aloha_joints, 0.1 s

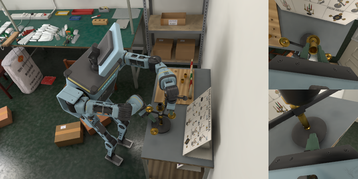R joints 106 -15 -128 92 -141 97 -39, 462 47 32, 81 -24 -54, -29 -96 -1, 0. L joints 115 9 -86 58 -90 95 -115, 602 57 219, 0 0 -100, 26 -97 0, 27. Torso joints 443. Base. Camera 950 -772 1445, -41 54 -73, 86 49 -12
[2.010, 0.148, -1.500, 1.016, -1.567, 1.664, -2.009, 0.24, 1.845, -0.258, -2.225, 1.612, -2.456, 1.689, -0.684, 0.00, 0.443, 0.000, 0.000, 0.000]

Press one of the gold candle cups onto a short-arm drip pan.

[2.001, 0.145, -1.504, 1.006, -1.572, 1.656, -2.016, 0.14, 1.832, -0.249, -2.232, 1.594, -2.450, 1.650, -0.698, 0.00, 0.443, 0.000, 0.000, 0.000]
